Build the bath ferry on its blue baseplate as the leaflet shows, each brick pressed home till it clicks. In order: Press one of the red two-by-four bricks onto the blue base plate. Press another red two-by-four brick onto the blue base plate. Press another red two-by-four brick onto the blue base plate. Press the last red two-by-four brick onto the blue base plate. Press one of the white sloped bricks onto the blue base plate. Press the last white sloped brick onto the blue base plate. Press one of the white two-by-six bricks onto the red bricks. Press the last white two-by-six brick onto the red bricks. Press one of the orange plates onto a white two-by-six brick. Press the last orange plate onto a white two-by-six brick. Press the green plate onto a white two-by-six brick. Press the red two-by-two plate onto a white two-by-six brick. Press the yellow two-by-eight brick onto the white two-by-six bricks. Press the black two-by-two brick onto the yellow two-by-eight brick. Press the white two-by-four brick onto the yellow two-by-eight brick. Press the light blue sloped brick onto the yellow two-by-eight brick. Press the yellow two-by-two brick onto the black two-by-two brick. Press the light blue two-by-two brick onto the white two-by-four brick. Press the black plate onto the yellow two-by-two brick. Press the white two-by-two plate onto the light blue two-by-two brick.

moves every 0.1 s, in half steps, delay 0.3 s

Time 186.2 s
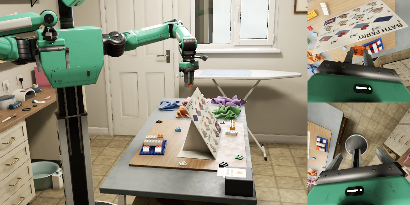C515 R389563635500600501408500462110e301520608 L540603709501600500435501424031e529534800

L408592506500472502500
L410594506500472500500
L410594504500472500500
L410594502498472500500
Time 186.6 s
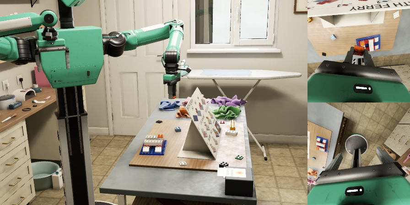C515 R389563635500600501408500462110e301520608 L518620711500600500454500411031e530534798

L414596502498474500500
L420598501500476500500
L436600500500480500500
L452598500500482500500e506584449
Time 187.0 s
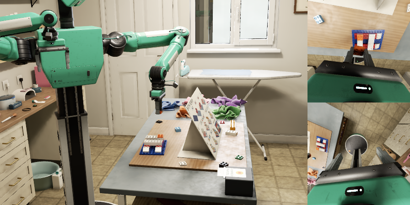C515 R389563635500600501408500462110e301520608 L500641711500600500473500404031e536545788

L472578500500488500500e503558462
L488556499500494500500
L496530502
L498512502
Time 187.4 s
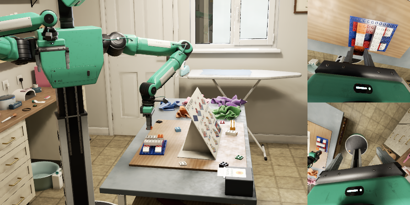C515 R389563635500600501408500462110e301520608 L488662711500600500487500401031e539564777

hold
hold
hold
L500502502
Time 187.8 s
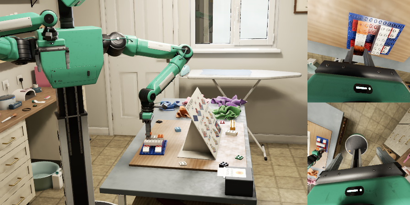C515 R389563635500600501408500462110e301520608 L487669711500600500489500401031e539569774

L500508502
L498510502
L498508502
L498504500
hold
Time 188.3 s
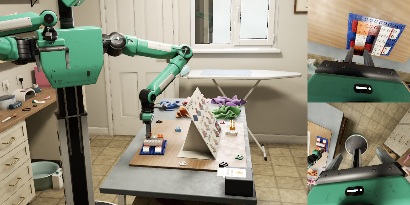C515 R389563635500600501408500462110e301520608 L488670711500600500488500401031e539570774

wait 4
L496498500
hold
L496500500
L496500500
L494504499
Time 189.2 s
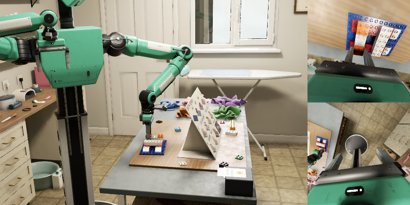C515 R389563635500600501408500462110e301520608 L488671711500600500488500401031e538571773

L496512500
L496522500
L496526502
hold
L498510502500500500500
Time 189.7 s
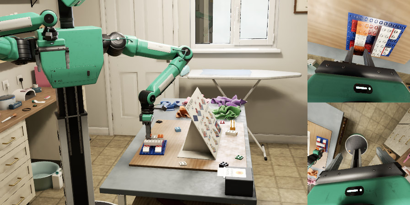C515 R389563635500600501408500462110e301520608 L488671711501600500489500401031e538571773

L498500502
L498498502
hold
hold
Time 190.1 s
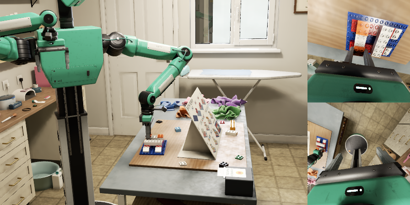C515 R389563635500600501408500462110e301520608 L487672711500600500488501401031e538572773

hold
L498498502500500500510
L498498500500500500509
hold
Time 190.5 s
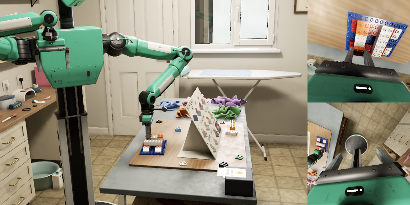C515 R389563635500600501408500462110e301520608 L487672711500600500488500401031e538572773

hold
hold
L498492502
L498488502
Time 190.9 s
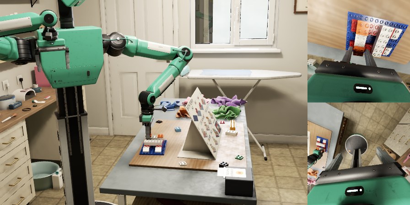C515 R389563635500600501408500462110e301520608 L487672711500600501488501401040e538572773

L498490500
hold
hold
hold
L498498502500500500481
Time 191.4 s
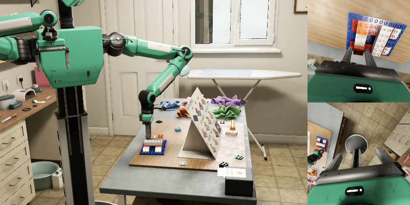C515 R389563635500600501408500462110e301520608 L487670711500600500488501401040e538571773

hold
hold
hold
hold
hold
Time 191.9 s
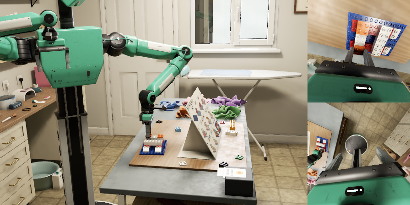C515 R389563635500600501408500462110e301520608 L487670711500600501488501401031e538571773

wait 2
L498498502
L498498504
L500498504
L500500504
hold
L500502504
L500512502
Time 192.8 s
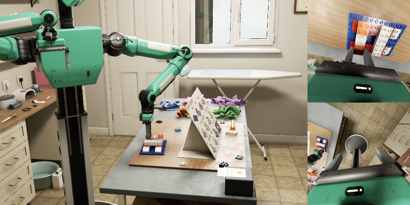C515 R389563635500600501408500462110e301520608 L488670711500600501488501401031e538571773

L498522502500500498500
L498524502
L498522500
L498508502
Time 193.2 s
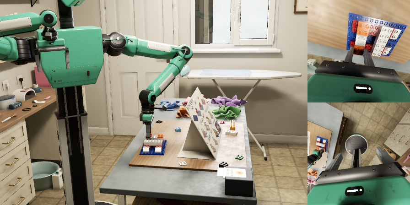C515 R389563635500600501408500462110e301520608 L488671711500600500488500401031e538570774

L498496502
L498494502
hold
hold
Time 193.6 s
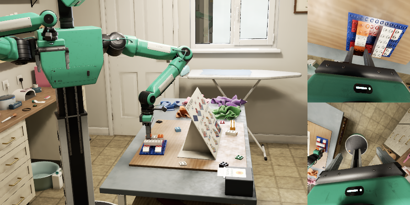C515 R389563635500600501408500462110e301520608 L488672711501600500488500401031e538572773

hold
L498496500
L498504500
L498516500500500498500
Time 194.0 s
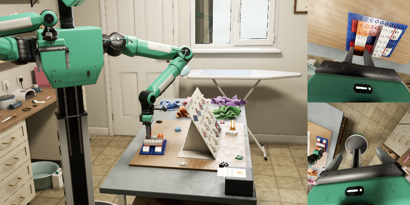C515 R389563635500600501408500462110e301520608 L488672711501600500488500401031e538571773

L496522502
L496526502500500498500
L498518502
L498494502
L498486502
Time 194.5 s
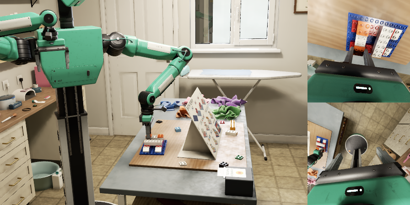C515 R389563635500600501408500462110e301520608 L488672711502600500488500401031e538572773

hold
L498492502
hold
hold
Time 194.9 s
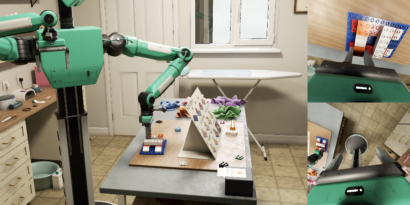C515 R389563635500600501408500462110e301520608 L488673711502600500488500401031e538573773

hold
L498498502500500500510
L498498502500500500509
hold
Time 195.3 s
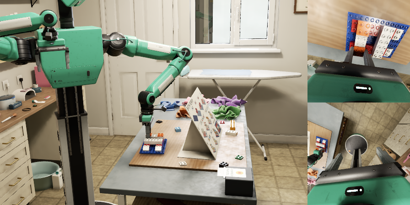C515 R389563635500600501408500462110e301520608 L488672711502600500488500401031e538572773

hold
L498492500
L500482500500500502500
L500480502
L500488502500500502500
